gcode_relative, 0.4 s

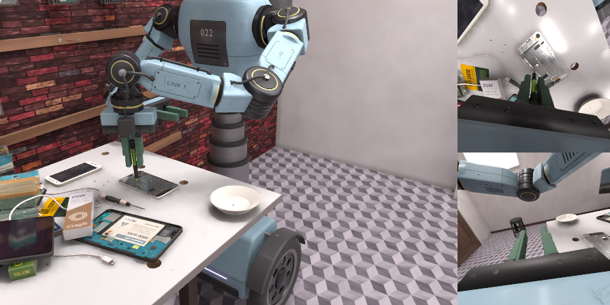R 325 69 119, -5 100 0, 100 5 -1, 28. L 537 124 75, 0 0 -100, -61 79 0, 14. Camera 1041 752 427, -75 -54 -39, -58 81 0

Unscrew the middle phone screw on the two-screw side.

T1 G91 G1 X0.0 Y0.0 Z0.0 A0.0 B0.0 C0.0 S28.5
T2 G91 G1 X2.4 Y0.4 Z0.0 A0.2 B0.0 C40.6 S0.0
